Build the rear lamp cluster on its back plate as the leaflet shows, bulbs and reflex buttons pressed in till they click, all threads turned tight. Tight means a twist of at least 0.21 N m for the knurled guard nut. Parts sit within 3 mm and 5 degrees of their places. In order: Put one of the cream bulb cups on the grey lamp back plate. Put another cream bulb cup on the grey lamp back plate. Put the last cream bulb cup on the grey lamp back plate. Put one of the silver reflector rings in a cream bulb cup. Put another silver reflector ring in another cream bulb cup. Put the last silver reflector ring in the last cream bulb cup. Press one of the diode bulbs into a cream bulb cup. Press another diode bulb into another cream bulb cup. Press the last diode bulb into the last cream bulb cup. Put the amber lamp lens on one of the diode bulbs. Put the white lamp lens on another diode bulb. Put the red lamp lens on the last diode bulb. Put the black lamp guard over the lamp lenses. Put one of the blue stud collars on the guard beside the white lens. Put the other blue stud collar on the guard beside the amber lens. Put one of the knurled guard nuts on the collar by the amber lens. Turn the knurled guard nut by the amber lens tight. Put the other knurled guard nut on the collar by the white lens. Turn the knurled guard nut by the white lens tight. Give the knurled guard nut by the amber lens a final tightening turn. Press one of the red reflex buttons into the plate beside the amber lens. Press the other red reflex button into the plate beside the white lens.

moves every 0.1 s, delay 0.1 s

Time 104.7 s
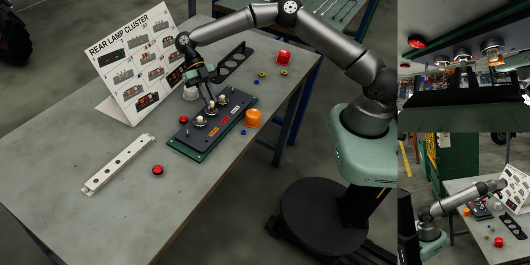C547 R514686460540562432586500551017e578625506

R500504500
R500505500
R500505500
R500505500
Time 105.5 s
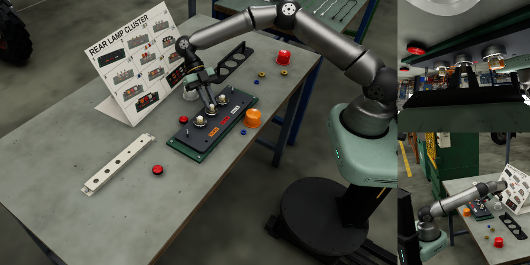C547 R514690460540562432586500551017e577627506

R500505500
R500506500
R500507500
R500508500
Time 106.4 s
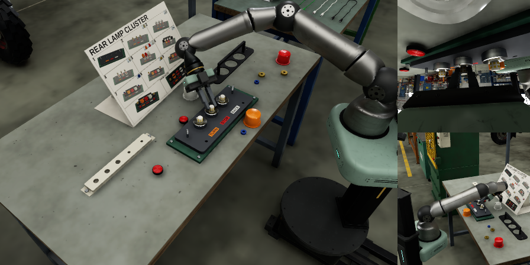C547 R514691460540561431586500551017e577628506

R500501500
R500500500
hold
hold
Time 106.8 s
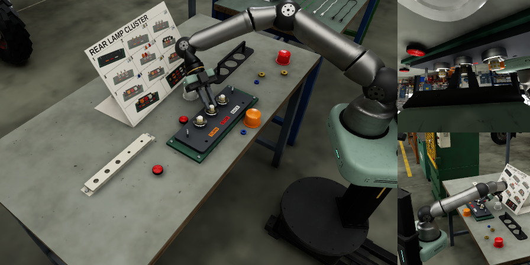C547 R514691460540562432586500551017e577627506

R500500500500500500540
R500500500500500500540
R500500500500500500540
hold
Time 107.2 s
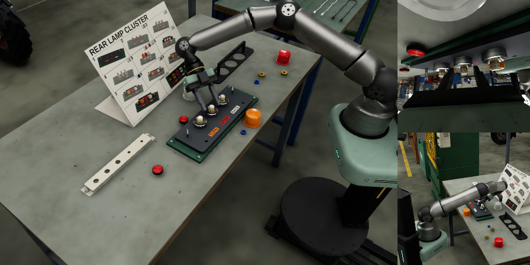C547 R514691460540562432586500551057e577627506

hold
hold
R500496500
R500489500
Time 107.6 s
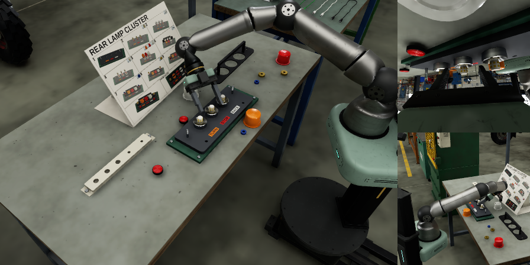C547 R514690460540562432586500551072e577627506

R504482500502501501500
R511478499506502504500
R521480498513504507500e532451504
R532488497520506511500e545436498
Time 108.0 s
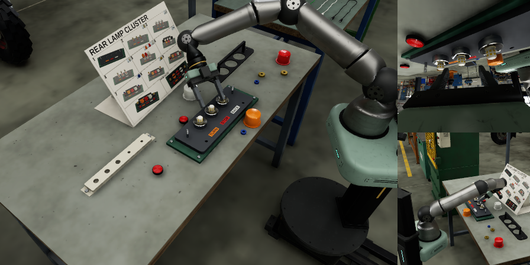C547 R518683459536568436587500549072e585613507

R539496496525508513500e551428485
R542501496527509512500e551430470
R542506497527508511500e546437458
R541509497527508510500e540445447
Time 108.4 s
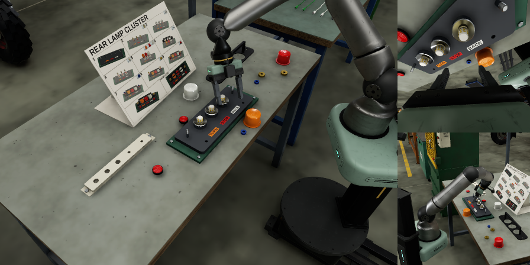C547 R535681458515592463593500537072e607583495

R536510496524507508500e531458446
R529512497520506506500e521472454
R521512499514504504500
R511511499507502502500
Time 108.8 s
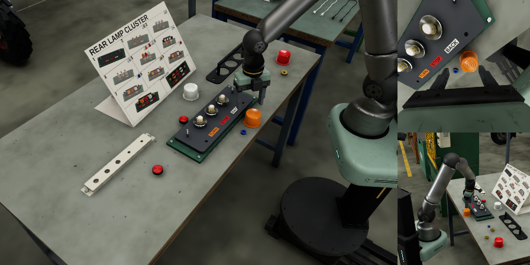C547 R549686456501600495596500528072e617570476

R505510499503501501500
R501507499
R500503499
R500501501
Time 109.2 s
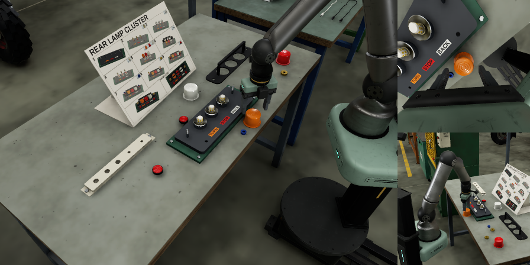C547 R551690456500600500597500526072e615570474

hold
R500500500
hold
R500504500
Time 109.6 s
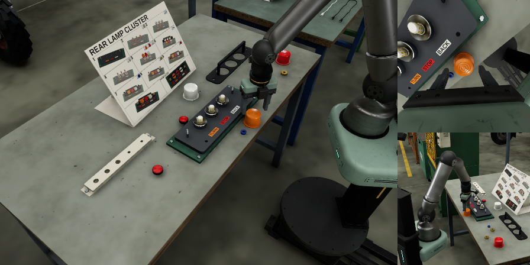C547 R551690456500600500596500526072e615570474

R500511500
R500516500
R500516500
R500512501
